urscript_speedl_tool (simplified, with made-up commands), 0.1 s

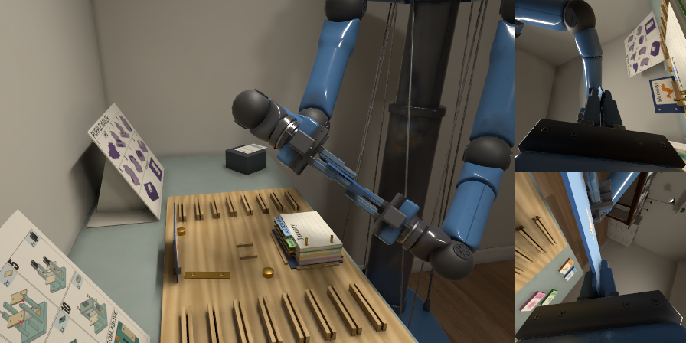R 163 234 583, 77 46 -44, 60 -76 27, 7. L 209 306 687, -75 -40 53, -59 76 -26, 10. Base. Camera 489, 0 36 93, 100 -1 0

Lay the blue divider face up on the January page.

right: speedl(in_tool([0.000, 0.000, 0.000, 0.00, 0.00, 0.00]), a=5)
right: rq_move(255)
left: speedl(in_tool([0.000, 0.000, 0.000, 0.00, 0.00, 0.00]), a=5)
left: rq_move(254)
set_base([0.000, 0.000, 0.00])
